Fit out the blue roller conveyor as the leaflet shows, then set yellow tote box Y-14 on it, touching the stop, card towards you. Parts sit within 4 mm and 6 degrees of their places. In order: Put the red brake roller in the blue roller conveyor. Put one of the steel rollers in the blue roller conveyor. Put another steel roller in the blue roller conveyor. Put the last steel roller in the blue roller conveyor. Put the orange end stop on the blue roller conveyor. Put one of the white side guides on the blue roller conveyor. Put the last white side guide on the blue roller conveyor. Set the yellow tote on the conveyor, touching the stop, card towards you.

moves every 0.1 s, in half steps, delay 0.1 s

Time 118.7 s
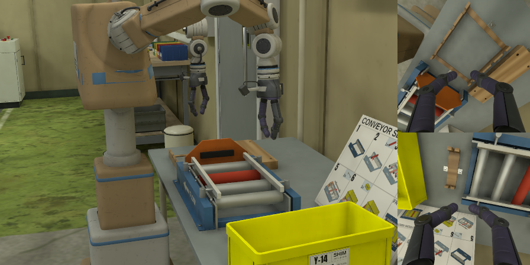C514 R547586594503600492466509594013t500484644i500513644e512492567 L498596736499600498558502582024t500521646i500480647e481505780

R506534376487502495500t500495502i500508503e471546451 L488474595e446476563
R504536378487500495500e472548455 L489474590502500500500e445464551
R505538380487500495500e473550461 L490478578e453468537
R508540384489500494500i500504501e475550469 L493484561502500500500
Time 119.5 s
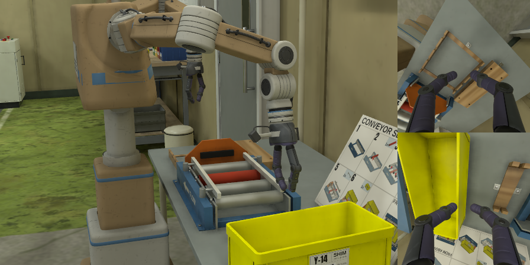C514 R551605544507597476467525591024t500480646i500520647e500512550 L496590762500600499558500582024t500521646i500480647e463497799

R502518471e502514500
R501502494e504506501
Re503502505
hold
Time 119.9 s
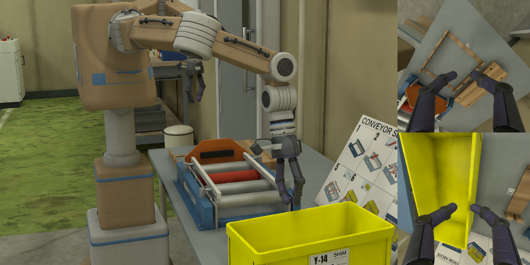C514 R552609537509596473468529590024t500480646i500520647e499515549 L496590762500600500558500582024t500521646i500480647e464497798

L498498500
hold
hold
R497494503
R495492505
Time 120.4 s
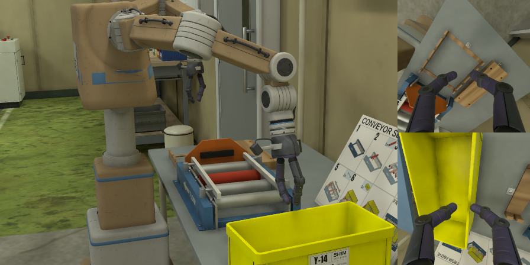C514 R552609538510596473468529590024t500480646i500520647e498515549 L496590762500600500558500582024t500521646i500480647e464497798

hold
hold
R498500502
R498520502
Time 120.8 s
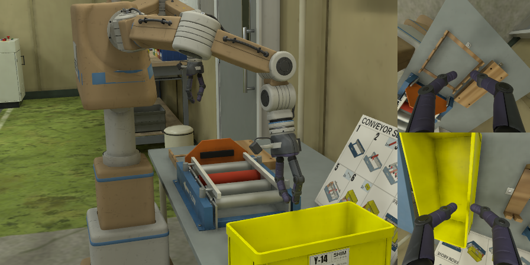C514 R551608538510596473468529590024t500480646i500520647e498515549 L496590762500600500558500582024t500521646i500480647e464497798

R498540502
R500548502502500500500
R498550502
R496548501e517532515
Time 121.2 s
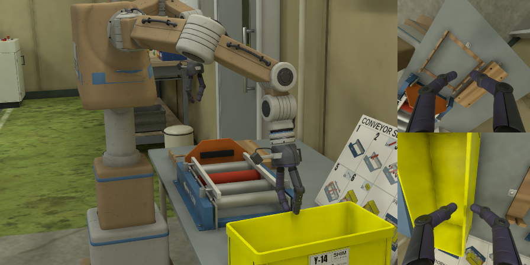C514 R552616538509596473468528590024t500480646i500520647e501518551 L496590762500600500558500582024t500521646i500480647e464497798

R496546501
R496548501
R497546503
R498544502
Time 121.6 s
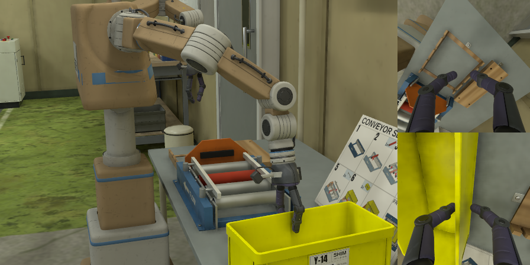C514 R552629538509596474468528590024t500480646i500520647e505525555 L496590762500600500558500582024t500521646i500480647e464497798

R498538502
R498522500
R496504501
hold
